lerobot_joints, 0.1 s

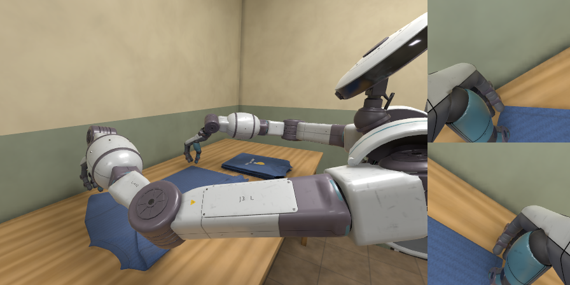R joints 118 41 -78 82 58 -67 44, 957 -222 56, 0 0 -100, 100 0 0, 24, tips 22 36 153, 30 80 154, 6 81 154. L joints 110 26 -51 54 45 -72 23, 1062 279 64, -1 0 -100, -100 -7 1, 28, tips 21 -34 153, 30 -82 155, 6 -83 155. Torso joints 283. Base. Camera 210 677 454, 54 -81 -24, -83 -56 0
{"right_j1.pos": 117.9, "right_j2.pos": 40.9, "right_j3.pos": -78.5, "right_j4.pos": 81.8, "right_j5.pos": 58.3, "right_j6.pos": -67.1, "right_j7.pos": 43.8, "right_grip.pos": 20, "right_thumb_x.pos": 21.8, "right_thumb_y.pos": 36.0, "right_thumb_z.pos": 152.6, "right_index_x.pos": 29.8, "right_index_y.pos": 80.1, "right_index_z.pos": 154.1, "right_middle_x.pos": 5.8, "right_middle_y.pos": 81.2, "right_middle_z.pos": 154.2, "left_j1.pos": 109.8, "left_j2.pos": 26.3, "left_j3.pos": -50.9, "left_j4.pos": 54.0, "left_j5.pos": 44.5, "left_j6.pos": -71.5, "left_j7.pos": 22.8, "left_grip.pos": 24, "left_thumb_x.pos": 21.2, "left_thumb_y.pos": -33.5, "left_thumb_z.pos": 153.3, "left_index_x.pos": 29.5, "left_index_y.pos": -82.0, "left_index_z.pos": 155.1, "left_middle_x.pos": 5.8, "left_middle_y.pos": -82.5, "left_middle_z.pos": 155.0, "t1.pos": 282.9, "forward.pos": 0.0, "left.pos": 0.0, "turn_left.pos": 0.0}

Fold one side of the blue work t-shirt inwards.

{"right_j1.pos": 117.8, "right_j2.pos": 40.6, "right_j3.pos": -78.4, "right_j4.pos": 81.2, "right_j5.pos": 58.1, "right_j6.pos": -66.8, "right_j7.pos": 43.7, "right_grip.pos": 24, "right_thumb_x.pos": 21.0, "right_thumb_y.pos": 33.8, "right_thumb_z.pos": 153.2, "right_index_x.pos": 29.8, "right_index_y.pos": 82.6, "right_index_z.pos": 154.7, "right_middle_x.pos": 5.8, "right_middle_y.pos": 82.9, "right_middle_z.pos": 154.0, "left_j1.pos": 109.8, "left_j2.pos": 25.1, "left_j3.pos": -51.0, "left_j4.pos": 51.6, "left_j5.pos": 43.9, "left_j6.pos": -69.6, "left_j7.pos": 22.1, "left_grip.pos": 24, "left_thumb_x.pos": 21.3, "left_thumb_y.pos": -33.2, "left_thumb_z.pos": 153.3, "left_index_x.pos": 29.5, "left_index_y.pos": -82.0, "left_index_z.pos": 155.1, "left_middle_x.pos": 5.8, "left_middle_y.pos": -82.6, "left_middle_z.pos": 154.9, "t1.pos": 283.0, "forward.pos": -0.1, "left.pos": 0.0, "turn_left.pos": 0.0}
